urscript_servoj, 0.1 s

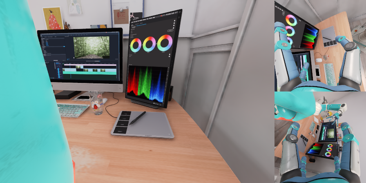R joints 78 36 -7 96 -51 90 -132, 338 -82 587, -37 86 -34, 79 49 38, 126, tips 0 -73 123, 72 0 123, 0 72 123, -72 0 123. L joints 123 138 -57 125 -47 101 -76, 196 432 525, 61 -19 -77, -28 -96 1, 103, tips 0 58 124, 96 0 109, 0 -58 124, -96 0 109. Torso joints 424. Camera 136 72 317, 60 73 -34, 77 -63 0
servoj([1.3685, 0.6278, -0.1187, 1.6800, -0.8977, 1.5662, -2.3075]) # right
rq_move(0) # right
set_thumb([0.000, -0.073, 0.123]) # right
set_index([0.072, 0.000, 0.123]) # right
set_middle([0.000, 0.072, 0.123]) # right
set_ring([-0.072, 0.000, 0.123]) # right
servoj([2.1495, 2.4164, -1.0013, 2.1892, -0.8284, 1.7632, -1.3322]) # left
rq_move(47) # left
set_thumb([0.000, 0.058, 0.124]) # left
set_index([0.096, 0.000, 0.109]) # left
set_middle([0.000, -0.058, 0.124]) # left
set_ring([-0.096, 0.000, 0.109]) # left
set_torso([0.424])

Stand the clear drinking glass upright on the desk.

servoj([2.0082, 2.4268, -1.1619, 2.1177, -0.8066, 1.7036, -1.1730]) # left
rq_move(54) # left
set_thumb([0.000, 0.056, 0.124]) # left
set_middle([0.000, -0.052, 0.124]) # left
